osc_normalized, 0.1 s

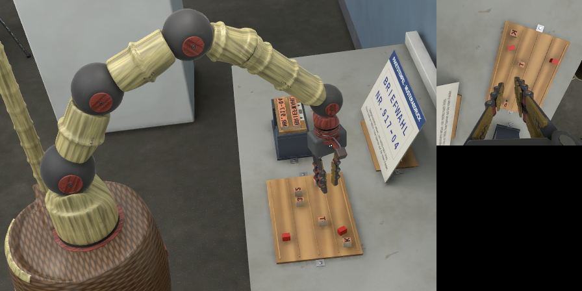R 672 -95 112, 0 1 -100, -100 6 0, 26. Camera 6 -1232 1385, 24 73 -64, 90 -41 -13

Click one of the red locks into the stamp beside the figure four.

[-0.021, -0.123, -0.049, -0.003, -0.004, 0.037, 0.60]
